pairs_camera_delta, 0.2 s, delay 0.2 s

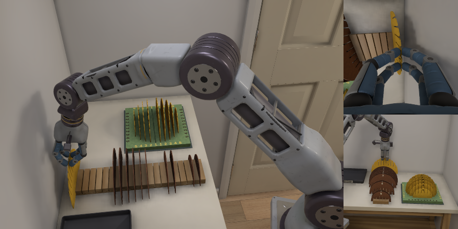R -310 132 987, -23 77 60, -97 -11 -24, 0, tips 18 -7 147, 18 9 146, -18 8 147, -18 -7 147. Base. Camera 854, 0 -77 -64

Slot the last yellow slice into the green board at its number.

position x=-2 y=-8 z=-7 rotation rx=+1.7 ry=+8.0 rz=-9.6 thumb thumb_x=+0 thumb_y=+11 thumb_z=-6 index index_x=+0 index_y=-16 index_z=-8 middle middle_x=+0 middle_y=-16 middle_z=-8 ring ring_x=+0 ring_y=+15 ring_z=-8 | base forward=+0 left=+0 turn_left=+0.0
